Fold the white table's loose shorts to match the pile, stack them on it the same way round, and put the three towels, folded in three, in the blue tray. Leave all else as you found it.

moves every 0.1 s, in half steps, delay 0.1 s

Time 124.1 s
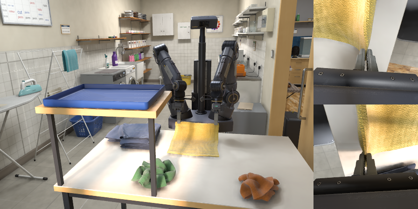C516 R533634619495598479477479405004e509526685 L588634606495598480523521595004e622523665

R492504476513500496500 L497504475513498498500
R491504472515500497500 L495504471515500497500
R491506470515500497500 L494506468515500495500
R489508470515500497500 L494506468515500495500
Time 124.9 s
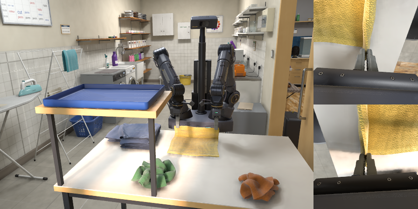C516 R530637607500600500477500403004e509532667 L585637594500600500524501597004e611529650

R491518472511502498500 L495518471511500496500e474528454
R491520472511500498500 L495518471511500496500e474530456
R491522474511500498500 L495520473511500496500
R490524476511500498500 L497524473511500496500
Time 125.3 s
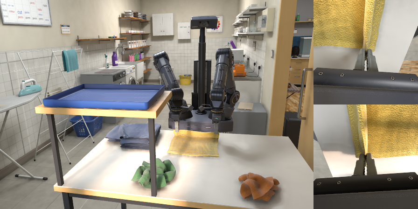C516 R528641601503600508477509403004e509538658 L584641587502600509523491597004e605534640

R490526478508500500500 L498528477509500498500
R492528478506500499500 L498528477506500499500
R493524484506500501500 L497524483
R496518491504500501500 L500518488502500498500
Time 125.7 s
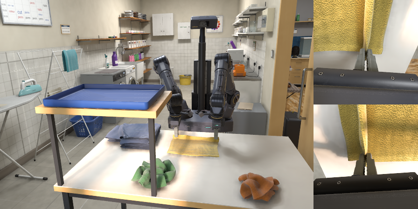C516 R527646595504599515477515404004e509544649 L582646582503599516524484596004e602541632

R496510497
L502502498
L502500500498500498500
R498498502
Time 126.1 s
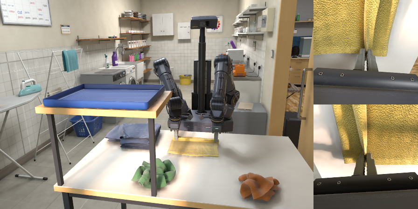C516 R527649594505598517477517404004e509546647 L582649580503598517523482596004e601543629

R498498502500500502516 L504498501498500498516
R500498502498500502500 L504498503496500499500
R501498504491500502536 L501498506489500502536
R501500504485500505500 L499498504485500503500
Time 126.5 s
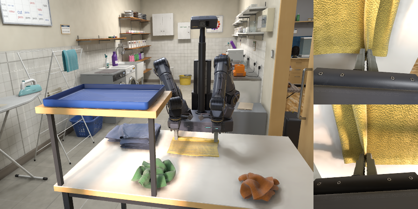C516 R527649593504599516477517404004e509546647 L582649580504599516523483596004e600543630

R502500502482500507540 L500498502483500503540
R502502498483500505539 L500502500483500503529
R501502496485500503540 L501504496483500505530
R499504494489500502500 L497506493
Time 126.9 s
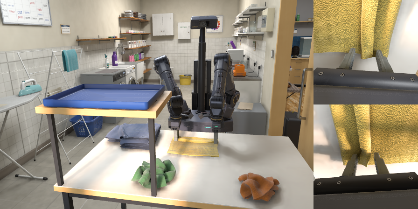C516 R527649594501600505477505403045e510543651 L582649580501600505523495597054e601540634

R498508491 L498506491496500501500
R498508491 L498506491
R498506491 L497506493
R498504487 L496504489
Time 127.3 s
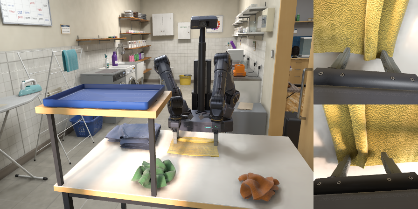C516 R526651592500600500476500403070e510543650 L581651578500600500523500597070e601540634

R494502478 L494502477
R492500468 L494500468
R491500464 L493500464
R491498464 L491498464e485522481
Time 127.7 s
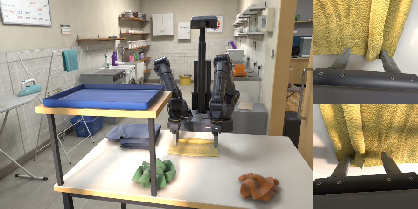C516 R525652587500600500476500403070e510545647 L580652573500600500523500597070e600543630

R491498462 L489498459
R491498460 L489498459
R491500462 L491500462
R489498461 L491496462
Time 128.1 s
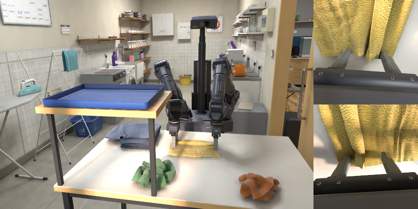C516 R523652579501600501477501403070e510550643 L578652565500600501523499597070e598547626

R489494461498500502497 L491494464498500500497
R491482464498500502497 L491482464498500500497
R491466464500500500497 L491466464500500500497
R491456464500500500497 L491456462
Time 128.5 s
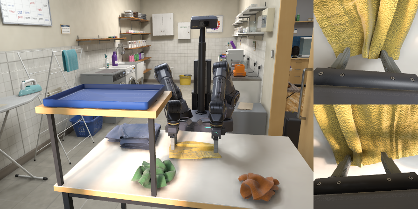C516 R521650570500600500477500403067e510554639 L576650557500600500523500597070e597552622

R491454462 L491454462500500502497
R495460464500500500497 L490460466500500502497
R493474470 L493474470
R495488481500500500497 L495488481498500500497
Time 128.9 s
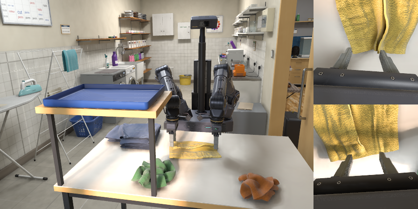C516 R519641562500600500477500403061e512557636 L574641548500600500523500597064e598555618

R498496491
R500498500498500500497 L502498500500500500497
L502498502
R502498502500500502497 L500498502500500500497
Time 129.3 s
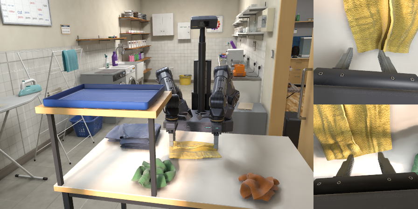C516 R518640559500600500477500403055e512559634 L573640546500600500523500597058e598557617

L500498502
R502498502500500500497 L502498502500500500497
hold
R500498502500500500497 L500500502500500500497 B503500500
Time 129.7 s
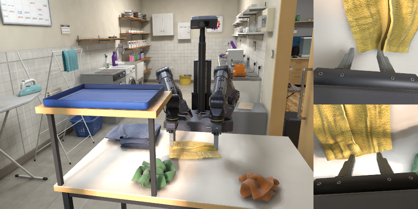C516 R518640559500600500477500403049e512559634 L573640546500600500523500597052e598557617

B513500500
R500500500500500500497 L500500500500500500497 B525500499
B530500499
R500502500500500500497 L500500500500500500497 B524500499
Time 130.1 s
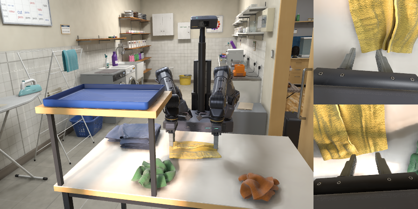C516 R517640554500600500476500403043e511560629 L572640541500600500523500597046e596558612

hold
R502490509498500500497 L502492509498500500497
R503492507
R500500500500500500497 L502500500500500500497
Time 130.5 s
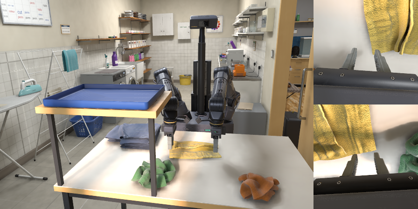C516 R515640548500600500476500403037e509559624 L570640535500600500524500597040e595557606

hold
L500500500500500500497
R501498504
hold
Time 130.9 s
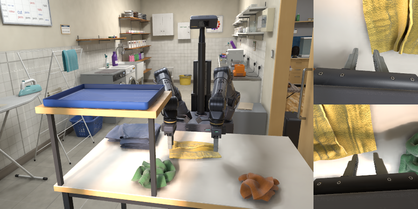C516 R515640548500600500476500403034e509559624 L570640535500600500524500597034e595558606

L502498502
R500498500500500500497
R502498502 L502498502500500500497
R502502500502498500500 L501502504502496500500
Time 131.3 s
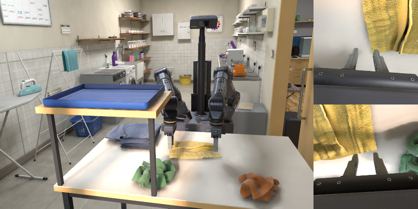C516 R515640548500600500476500403034e509559624 L570640535500600500524500597031e595557606

R505506497502496500500 L505506507502492500500
R505510493504494499500 L506510509504490499500
R506510491504492499497 L508510510506486499497
R504512491506492499500 L508510510506484499500
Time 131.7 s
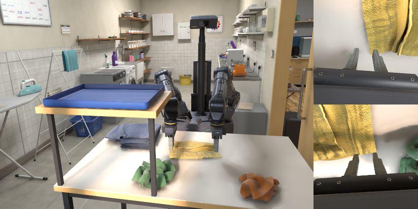C516 R516642547500600503480503402028e510562622 L571642536501600503518497598028e595558606

R506512489506492499500 L510512512506484499500
R506510489506492499500 L508512514506486499500
R506510491504492499497 L508512512506486501497
R506512491504492499500 L508510512506486501500
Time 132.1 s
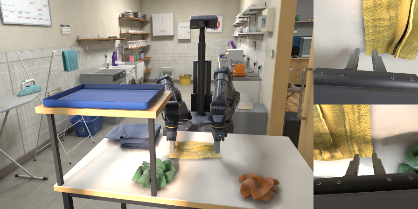C516 R517644544501600507486507401025e512569618 L573644538500600507507493600025e595559605

R506512491506492499500 L510510512506486499500
R506510491506494499500 L508510510504486499500
R505508495504494499500 L507510507504488499500
R504504499 L503504507
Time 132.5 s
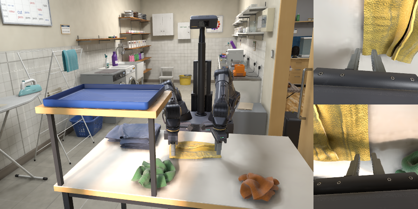C516 R518647542501599512491512401025e515577614 L574647540500599511496489599025e595560604

L501500504
hold
R500498502
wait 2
R499502504 L500502502
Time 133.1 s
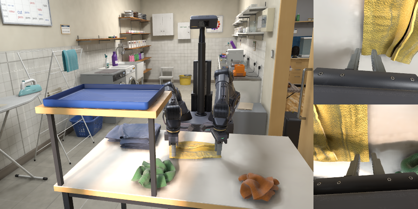C516 R518647542501599512492512401025e516579613 L575647540500599512495488599025e595560604

R501508504 L499508504
R501512504 L501514504
R501516504 L501516504
R501516504 L502516502
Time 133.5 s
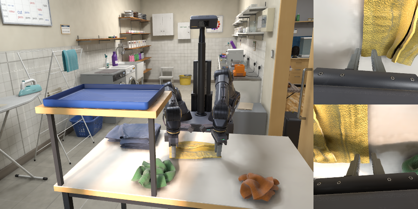C516 R518650542501599512492512401025e515579613 L575650541500599512495488599025e595561604

R501514504 L500514502
R501514504 L499514504
R499512504 L499512504
R499508504 L502508502
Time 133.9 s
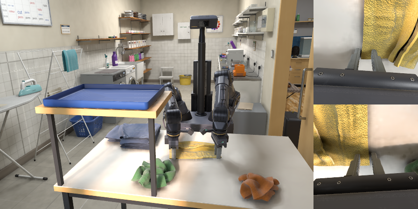C516 R519653542501599512492512401025e515580612 L574653541500599512495488599025e595562603

L502502502500498500497
hold
L502502502500500500500
L502502502500500500508
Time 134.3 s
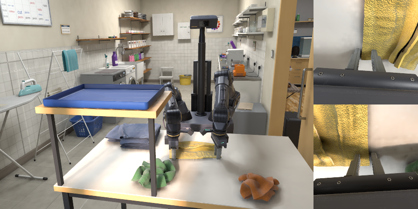C516 R519653542501599511492512401025e515580612 L574654541499599512494488599025e594562603

hold
hold
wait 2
R500504502502500500497 L502502500500500500497
hold
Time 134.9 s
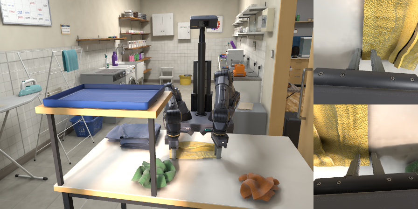C516 R519653542501599512492512401025e515580612 L574654541499599512494488599023e595562603

R500504502500500500497 L502502502500500500497
R499504504500500500497 L502502502500500500497
L502500502500500500497
R501504504500500500497
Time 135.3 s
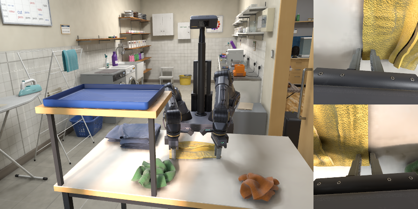C516 R518653542501599512492512401020e515580612 L575654541499599512494488599018e595562603

hold
hold
R501504504502500500497 L502500502500500500497
R501504504502500500497
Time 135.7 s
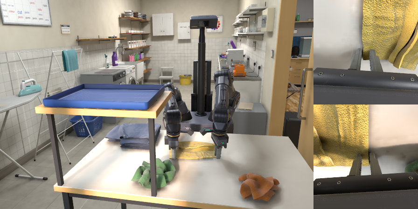C516 R518653542501599512492512401015e515580612 L575654541499599512494488599015e595562603

R501504504500500500497 L500500502500500500497
hold
R501504504500500500497 L502502502500500500497
R501504504500500500497
